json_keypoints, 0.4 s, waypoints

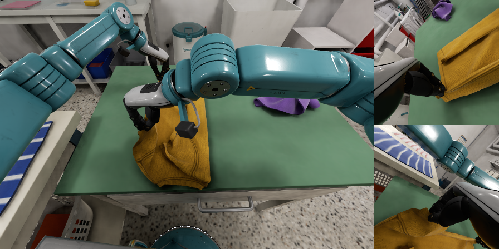R 403 136 936, -3 24 -97, 25 94 22, 0, tips 15 38 125, 21 51 126, 5 51 125. L 698 166 871, -1 6 -100, -39 92 6, 0, tips 13 -41 126, 22 -47 125, 3 -51 126. Base. Head 6 53. Camera 203 7 1218, 60 6 -80, 10 -100 0
{"right": {"points": [406.3, 107.5, 1052.3, 400.6, 126.7, 933.6, 405.6, 145.5, 938.1], "thumb": [14.7, 38.1, 124.8], "index": [21.1, 51.3, 125.9], "middle": [5.2, 50.5, 125.1]}, "left": {"points": [699.3, 158.7, 990.6, 694.6, 174.9, 871.4, 702.4, 156.6, 870.2], "thumb": [12.8, -40.8, 125.8], "index": [21.6, -47.1, 124.6], "middle": [3.3, -50.7, 125.6]}, "base": [0.0, 0.0, 0.000], "head": [0.098, 0.920]}

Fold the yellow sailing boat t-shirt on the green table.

{"right": {"points": [411.4, 57.3, 1032.5, 404.8, 85.9, 915.7, 409.5, 104.4, 921.7], "thumb": [18.6, 69.5, 110.2], "index": [18.9, 29.9, 115.5], "middle": [5.1, 41.6, 120.1]}, "left": {"points": [700.7, 141.2, 986.0, 695.8, 161.0, 867.3, 703.4, 142.6, 865.6], "thumb": [19.1, -75.9, 110.3], "index": [18.3, -28.6, 115.0], "middle": [4.9, -39.9, 119.6]}, "base": [0.0, 0.1, 0.000], "head": [0.097, 0.919]}
